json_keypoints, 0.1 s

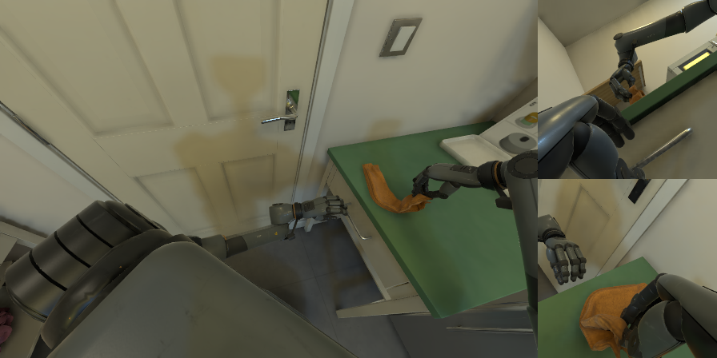R 598 -192 901, 0 -1 -100, 45 89 -1, 0, tips 16 42 121, 24 55 125, 6 53 124, -13 49 121. L 518 -19 739, 48 -77 -42, -23 35 -91, 37, tips 17 -20 123, 26 -73 124, 6 -73 124, -15 -73 121. Base. Camera 115 39 1338, 54 32 -78, 52 -86 0
{"right": {"points": [598.0, -191.0, 1020.6, 593.0, -201.1, 900.7, 602.0, -183.2, 900.5], "thumb": [16.0, 42.3, 121.2], "index": [24.2, 55.3, 124.7], "middle": [5.6, 52.7, 123.7], "ring": [-12.8, 49.2, 121.4]}, "left": {"points": [460.9, 73.4, 788.8, 511.7, -9.4, 712.9, 524.7, -29.1, 764.3], "thumb": [16.7, -20.3, 123.3], "index": [25.9, -73.2, 124.4], "middle": [5.6, -73.5, 124.4], "ring": [-14.9, -73.0, 121.1]}, "base": [0.0, 0.0, 0.000]}

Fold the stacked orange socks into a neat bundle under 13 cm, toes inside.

{"right": {"points": [612.6, -163.3, 1029.4, 608.3, -172.6, 909.4, 617.9, -154.9, 909.4], "thumb": [20.2, 62.6, 111.7], "index": [23.3, 39.3, 117.8], "middle": [5.6, 46.1, 120.5], "ring": [-13.0, 49.8, 121.4]}, "left": {"points": [460.9, 73.4, 788.8, 511.6, -9.4, 712.8, 524.7, -29.2, 764.4], "thumb": [16.6, -20.4, 123.3], "index": [25.8, -73.2, 124.4], "ring": [-14.4, -73.1, 121.0]}}
